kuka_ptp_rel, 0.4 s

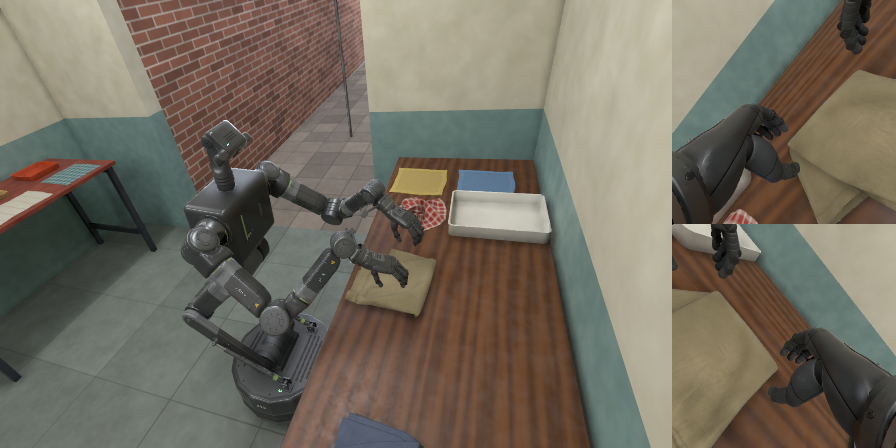R joints 53 13 -34 97 19 -86 21, 597 -72 127, 19 -1 -98, 94 28 18, 54, tips 15 12 125, 21 81 125, 4 81 125, -13 82 121, -28 84 109. L joints 50 16 -22 95 25 -84 6, 615 144 128, 19 0 -98, -92 34 -18, 53, tips 15 -13 125, 21 -81 125, 4 -81 125, -13 -81 122, -27 -84 110. Torso joints 252. Base. Camera 802 -897 986, -33 75 -58, 94 31 -13

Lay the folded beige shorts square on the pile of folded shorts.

R: PTP_REL {A1 7.33, A2 -3.33, A3 -3.52, A4 -14.48, A5 1.38, A6 -0.53, A7 6.44}
L: PTP_REL {A1 6.87, A2 -3.51, A3 -1.34, A4 -14.35, A5 -1.20, A6 -0.85, A7 3.00}
L: GRIP(53.2)
